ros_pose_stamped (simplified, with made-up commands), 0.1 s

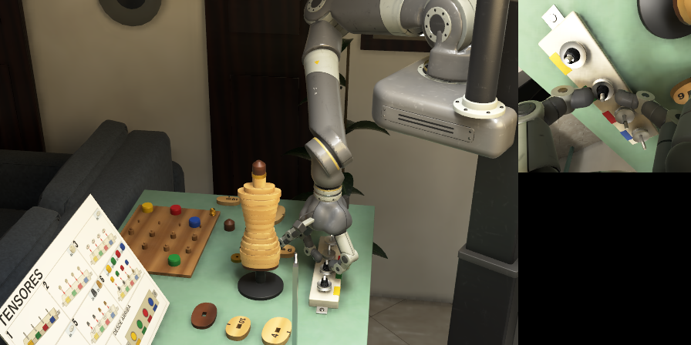R 239 176 49, 0 0 -100, 99 -15 0, 25, tips 0 -26 158, 30 121 160, 0 23 160, -30 124 157. Base. Camera -520 1336 981, 56 -69 -45, -78 -63 -1
pose: {position: {x: 0.2386, y: 0.1764, z: 0.0485}, orientation: {x: 0.759, y: 0.651, z: -0.001, w: 0.000}}
gripper: {position: 0.0255}
thumb: {thumb_x: 0.0000, thumb_y: -0.0256, thumb_z: 0.1579}
index: {index_x: 0.0303, index_y: 0.1209, index_z: 0.1605}
middle: {middle_x: 0.0000, middle_y: 0.0232, middle_z: 0.1605}
ring: {ring_x: -0.0303, ring_y: 0.1244, ring_z: 0.1572}
base: {forward: 0.0000, left: 0.0000, turn_left: 0.000}

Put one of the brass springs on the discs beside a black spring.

pose: {position: {x: 0.2402, y: 0.1731, z: 0.0676}, orientation: {x: 0.749, y: 0.662, z: -0.001, w: 0.000}}
thumb: {thumb_x: 0.0000, thumb_y: -0.0260, thumb_z: 0.1580}
index: {index_x: 0.0303, index_y: 0.1253, index_z: 0.1566}
middle: {middle_x: 0.0000, middle_y: 0.0233, middle_z: 0.1604}
ring: {ring_x: -0.0303, ring_y: 0.1246, ring_z: 0.1570}
base: {forward: -0.0002, left: 0.0000, turn_left: 0.000}
